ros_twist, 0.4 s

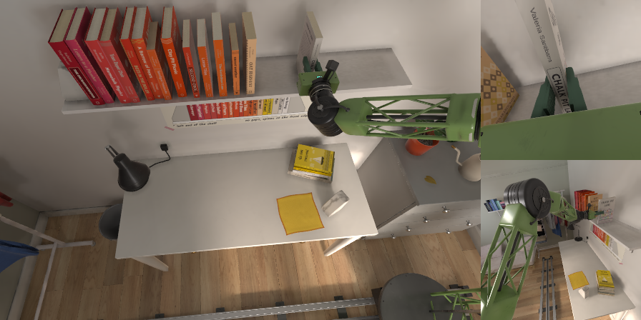R 1057 -367 1518, 45 -89 0, -89 -45 0, 19. Base. Camera 989 369 2093, 20 -46 -87, -93 -37 -2

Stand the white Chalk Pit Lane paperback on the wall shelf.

twist: {linear: {x: -0.001, y: -0.001, z: 0.004}, angular: {x: 0.01, y: -0.01, z: 0.00}}
gripper: {position: 0.034}
cmd_vel: {linear: {x: 0.000, y: 0.000}, angular: {z: 0.000}}
